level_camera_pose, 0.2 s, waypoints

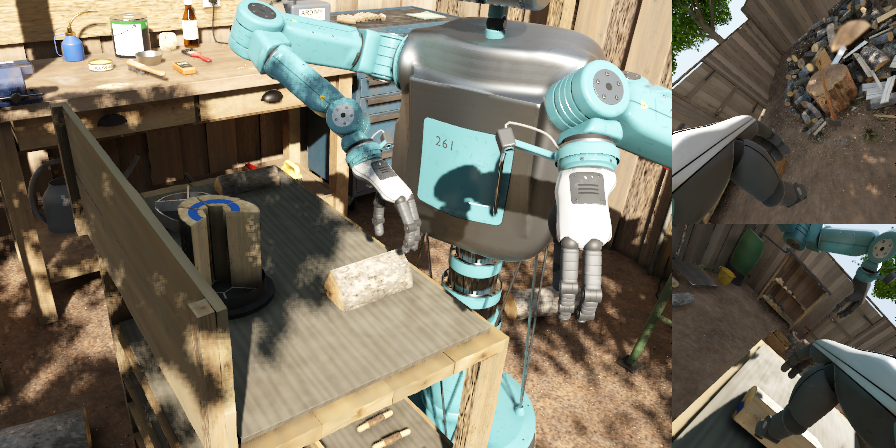R 116 518 913, 9 99 -14, 53 -16 -83, 75, tips 15 2 124, 21 92 125, 4 92 125. L 263 377 542, 5 100 -8, 17 7 98, 47, tips 16 -15 125, 21 -78 126, 4 -78 126. Base. Camera 620, 1 48 88, 100 -2 0
R529630478509599486553484417075t500500500i500500500m500500500 L566594385505600492517507598047t500500500i500500500m500500500 B500500500

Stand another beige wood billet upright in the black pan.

R529633478508599487553484417075 L566594385505600492517507598048i500499500
